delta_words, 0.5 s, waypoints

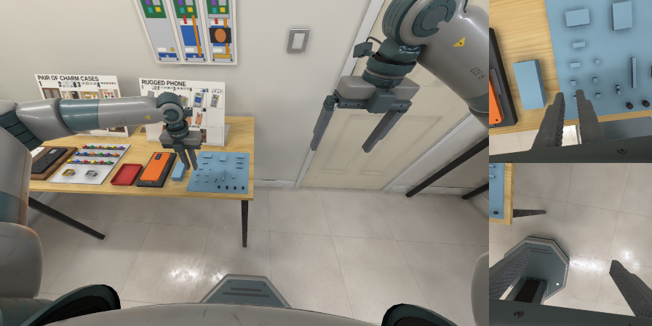R 255 293 321, 0 100 0, 100 0 -5, 128. L -215 505 429, -1 100 0, 100 1 -4, 19. Base. Camera 1381, 0 75 66, 100 0 0

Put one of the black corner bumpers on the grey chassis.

R right 1 tipaway 0 L right 102 down 29 near 54 tipaway 0 B500500500
